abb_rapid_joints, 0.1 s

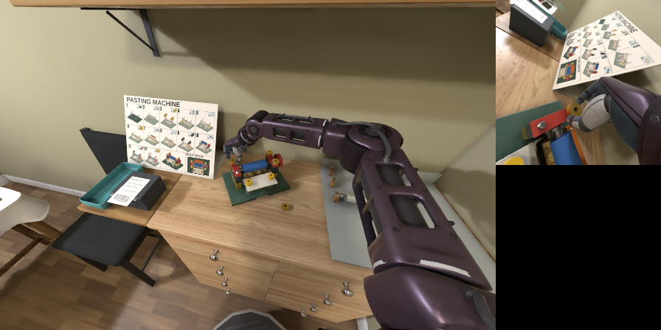R joints 95 29 -101 79 94 -44 3, 605 -35 112, 0 1 -100, 69 72 1, 11, tips 13 23 104, 13 56 105, 5 38 53, -8 35 47, -18 35 43. Torso joints 696. Base. Camera 134 -15 522, 72 -12 -68, -16 -99 0
MoveAbsJ [94.7,29.5,-101.4,78.7,94.0,-44.4,3.3], vmax, fine, tool0;
g_MoveTo 11.4;
Set_thumb [13.3,22.5,103.9];
Set_index [13.1,55.6,104.7];
Set_middle [5.2,37.5,52.8];
Set_ring [-8.5,35.2,47.3];
Set_little [-18.2,34.8,43.3];
Set_torso [695.7];
Set_base [0.0,0.0,0.0];

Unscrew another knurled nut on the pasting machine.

MoveAbsJ [94.7,29.5,-101.3,78.7,94.1,-44.5,3.2], vmax, fine, tool0;
g_MoveTo 13.1;
Set_thumb [13.3,20.5,103.9];
Set_index [13.7,57.7,104.8];
Set_middle [5.2,37.6,52.7];
Set_ring [-8.5,34.1,47.2];
Set_little [-17.9,34.8,43.3];
Set_base [-0.1,0.2,0.0];
